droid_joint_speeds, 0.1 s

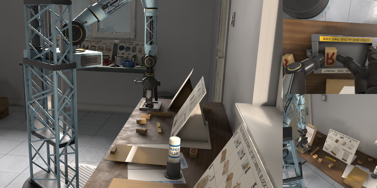R joints 31 49 4 129 26 0 -90, 485 -206 39, 5 3 -100, 81 58 6, 28, tips 0 -25 175, 30 103 173, 0 26 177, -30 103 173. Torso joints 562. Base. Camera -985 -1571 581, 69 68 -23, 70 -71 2

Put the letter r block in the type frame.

[0.00, 0.00, 0.00, 0.00, 0.00, 0.00, 0.00, 0.81, 0.000, -0.016, 0.002, 0.000, 0.011, -0.010, 0.000, 0.000, 0.000, 0.000, 0.011, -0.010, 0.000, 0.000, 0.000, 0.00]
